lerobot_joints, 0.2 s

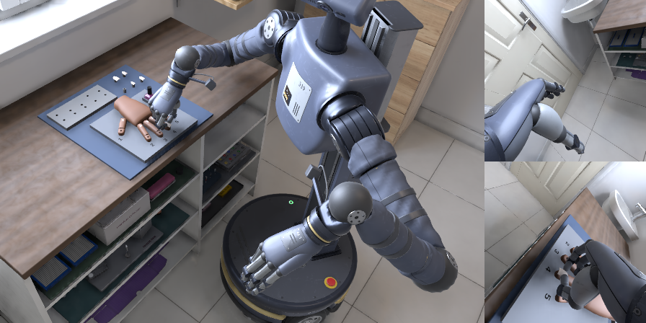R joints 15 46 -19 133 47 -83 3, 431 -206 36, 6 -11 -99, 77 64 -3, 1, tips 18 34 106, 19 56 108, 6 44 64, -10 42 58, -22 41 53. L joints -27 67 67 127 83 -97 15, 350 458 232, 0 0 -100, -100 0 0, 96, tips 15 12 123, 21 -106 124, 4 -106 125, -13 -107 122, -28 -104 102. Torso joints 579. Base. Camera 622 866 1032, -27 -63 -73, -95 31 8
{"right_j1.pos": 15.0, "right_j2.pos": 45.8, "right_j3.pos": -18.8, "right_j4.pos": 132.6, "right_j5.pos": 46.8, "right_j6.pos": -83.3, "right_j7.pos": 3.2, "right_grip.pos": 1, "right_thumb_x.pos": 17.5, "right_thumb_y.pos": 33.9, "right_thumb_z.pos": 106.3, "right_index_x.pos": 18.7, "right_index_y.pos": 56.3, "right_index_z.pos": 107.9, "right_middle_x.pos": 6.4, "right_middle_y.pos": 44.3, "right_middle_z.pos": 64.2, "right_ring_x.pos": -9.8, "right_ring_y.pos": 41.7, "right_ring_z.pos": 58.0, "right_little_x.pos": -21.6, "right_little_y.pos": 40.8, "right_little_z.pos": 52.7, "left_j1.pos": -26.8, "left_j2.pos": 67.1, "left_j3.pos": 67.2, "left_j4.pos": 126.8, "left_j5.pos": 83.0, "left_j6.pos": -97.2, "left_j7.pos": 15.5, "left_grip.pos": 100, "left_thumb_x.pos": 15.0, "left_thumb_y.pos": 12.0, "left_thumb_z.pos": 123.1, "left_index_x.pos": 21.1, "left_index_y.pos": -105.7, "left_index_z.pos": 124.2, "left_middle_x.pos": 4.0, "left_middle_y.pos": -106.2, "left_middle_z.pos": 125.3, "left_ring_x.pos": -12.5, "left_ring_y.pos": -106.9, "left_ring_z.pos": 121.5, "left_little_x.pos": -28.1, "left_little_y.pos": -104.4, "left_little_z.pos": 102.2, "t1.pos": 579.2, "forward.pos": 0.0, "left.pos": 0.0, "turn_left.pos": 0.0}

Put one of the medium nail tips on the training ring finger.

{"right_j1.pos": 14.8, "right_j2.pos": 45.8, "right_j3.pos": -18.9, "right_j4.pos": 132.3, "right_j5.pos": 46.7, "right_j6.pos": -83.0, "right_j7.pos": 3.0, "right_grip.pos": 0, "right_thumb_x.pos": 18.0, "right_thumb_y.pos": 36.6, "right_thumb_z.pos": 104.8, "right_index_x.pos": 19.4, "right_index_y.pos": 52.5, "right_index_z.pos": 105.9, "right_middle_x.pos": 6.4, "right_middle_y.pos": 44.4, "right_middle_z.pos": 64.3, "right_ring_x.pos": -9.9, "right_ring_y.pos": 41.1, "right_ring_z.pos": 58.5, "right_little_x.pos": -21.3, "right_little_y.pos": 40.8, "right_little_z.pos": 52.6, "left_j1.pos": -26.8, "left_j2.pos": 67.1, "left_j3.pos": 67.2, "left_j4.pos": 126.8, "left_j5.pos": 83.0, "left_j6.pos": -97.1, "left_j7.pos": 15.5, "left_grip.pos": 100, "left_thumb_x.pos": 15.0, "left_thumb_y.pos": 12.0, "left_thumb_z.pos": 123.1, "left_index_x.pos": 21.1, "left_index_y.pos": -105.7, "left_index_z.pos": 124.2, "left_middle_x.pos": 4.0, "left_middle_y.pos": -106.2, "left_middle_z.pos": 125.3, "left_ring_x.pos": -12.5, "left_ring_y.pos": -106.9, "left_ring_z.pos": 121.5, "left_little_x.pos": -28.1, "left_little_y.pos": -104.4, "left_little_z.pos": 102.2, "t1.pos": 579.0, "forward.pos": 0.1, "left.pos": 0.0, "turn_left.pos": 0.0}
